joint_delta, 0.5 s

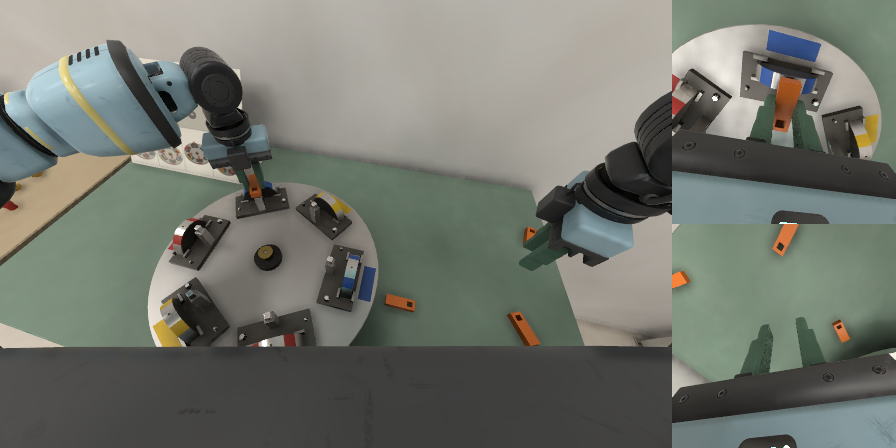R joints 118 74 -80 135 -81 98 6, 351 -312 1001, 0 0 -100, -82 57 0, 29. L joints 119 36 -91 92 92 -90 -108, 548 182 964, 2 0 -100, 26 -97 1, 21. Torso joints 418. Base. Head 0 54. Camera 181 0 1315, 59 0 -81, 0 -100 0

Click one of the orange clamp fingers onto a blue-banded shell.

R500499500498500500500500 L488499496499489511499479 B500500500
